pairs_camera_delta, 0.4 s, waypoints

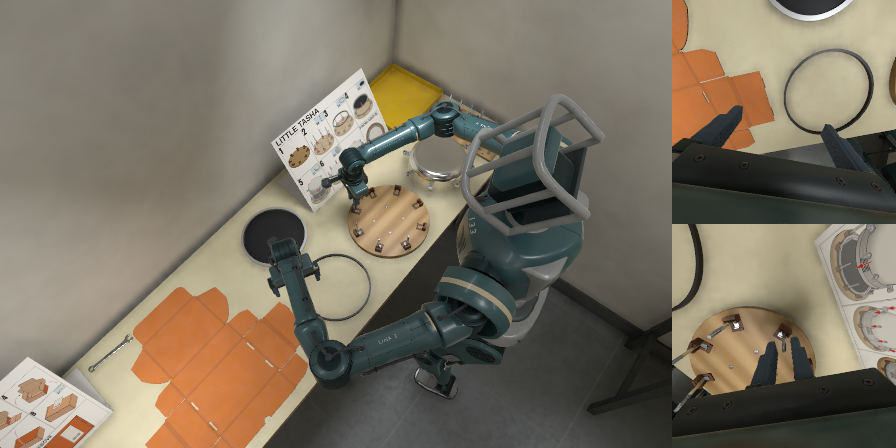R 59 -81 1513, 6 49 87, -49 -75 45, 20. L -110 171 1304, 7 49 87, 92 -36 13, 110. Base. Camera 1381, -6 -48 -88

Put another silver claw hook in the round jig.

R: position x=+47 y=-52 z=-16 rotation rx=+1.2 ry=+7.8 rz=+14.5 | L: position x=+0 y=+0 z=+0 | base forward=+0 left=+0 turn_left=+0.0
